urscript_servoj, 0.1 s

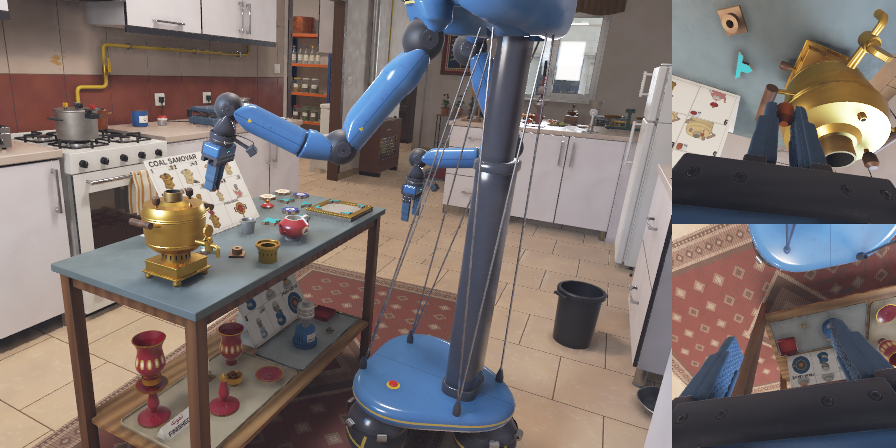R joints -12 -35 118 -1 -81 12, 208 -188 801, 5 0 -100, 0 100 0, 94. L joints 42 29 85 7 -102 -26, 505 569 1003, 25 6 -97, -23 97 0, 17. Torso joints 747. Base. Camera -482 1566 1330, 48 -82 -30, -86 -52 5
servoj([-0.2127, -0.6104, 2.0622, -0.0104, -1.4136, 0.2146]) # right
rq_move(0) # right
servoj([0.7247, 0.5121, 1.4817, 0.1195, -1.7740, -0.4591]) # left
rq_move(209) # left
set_torso([0.747])
set_base([0.000, 0.000, 0.0000])

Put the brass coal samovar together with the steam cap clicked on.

servoj([-0.2140, -0.6102, 2.0621, -0.0110, -1.4141, 0.2160]) # right
servoj([0.8042, 0.6005, 1.3508, 0.1322, -1.7375, -0.5383]) # left
rq_move(232) # left
set_base([0.000, 0.000, 0.0001])
